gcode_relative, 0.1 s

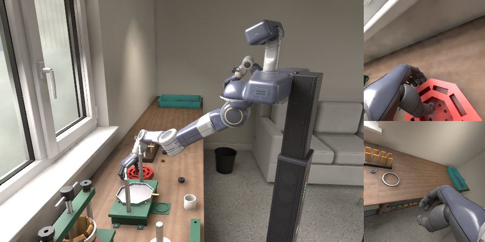R 397 -378 404, 0 0 -100, 99 -17 0, 16, tips 15 31 124, 23 63 126, 6 62 126, -10 40 66, -22 39 59. L 650 266 22, -4 -8 -100, -47 -88 9, 55, tips 15 -12 124, 21 -82 125, 4 -82 125, -13 -83 122, -27 -84 109. Base. Camera -290 1072 735, 56 -77 -31, -81 -59 1

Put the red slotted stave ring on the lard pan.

T1 G91 G1 X0.0 Y0.0 Z0.0 A0.0 B0.0 C0.0 S15.7
T2 G91 G1 X0.0 Y0.0 Z0.0 A0.0 B0.2 C0.1 S55.3
